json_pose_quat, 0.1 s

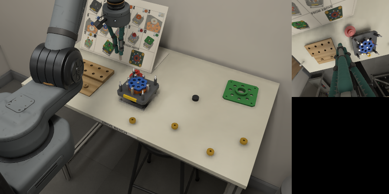R 624 99 150, 4 3 -100, 45 -89 0, 11. Base. Camera -146 -461 781, 63 36 -69, 49 -87 0
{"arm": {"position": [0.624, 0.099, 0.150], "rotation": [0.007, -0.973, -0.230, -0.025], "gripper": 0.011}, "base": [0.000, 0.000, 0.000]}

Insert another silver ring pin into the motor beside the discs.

{"arm": {"position": [0.610, 0.042, 0.164], "rotation": [0.004, -0.967, -0.256, -0.009], "gripper": 0.007}}
